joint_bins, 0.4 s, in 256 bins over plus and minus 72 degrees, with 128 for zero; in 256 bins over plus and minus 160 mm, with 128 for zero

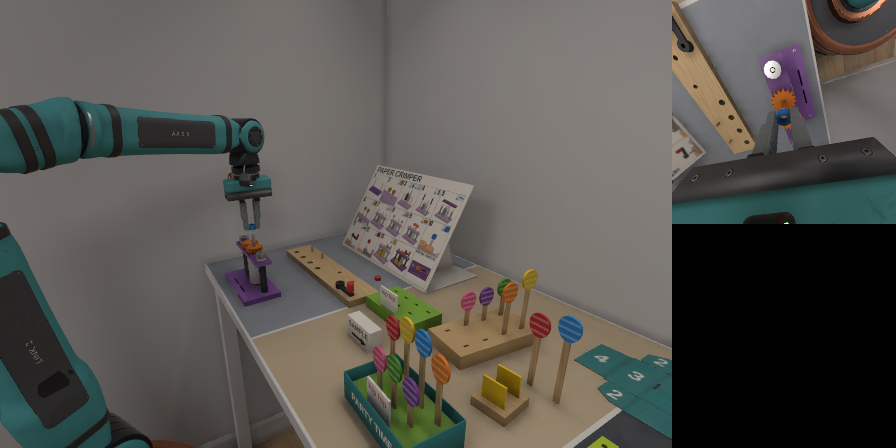R joints -9 -14 111 0 83 -56, 509 71 983, 0 0 -100, -91 42 0, 18. Base. Camera -48 -721 1281, 71 63 -31, 66 -75 -4

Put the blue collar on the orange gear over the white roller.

128 128 131 128 125 128 27 128 128 128
